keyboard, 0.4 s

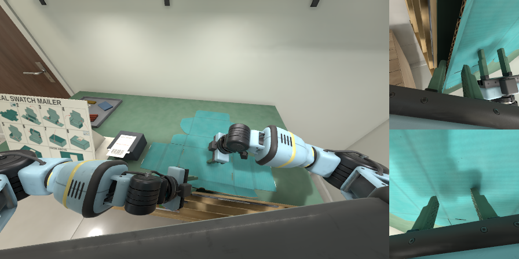R 71 505 333, -34 90 28, -13 25 -96, 58. L -4 471 187, 54 74 40, 16 -55 82, 28. Base. Head -7 46. Camera 1411, 0 72 70, 100 0 0

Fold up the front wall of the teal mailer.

L> d2 r6 w13 k16 j3 x28
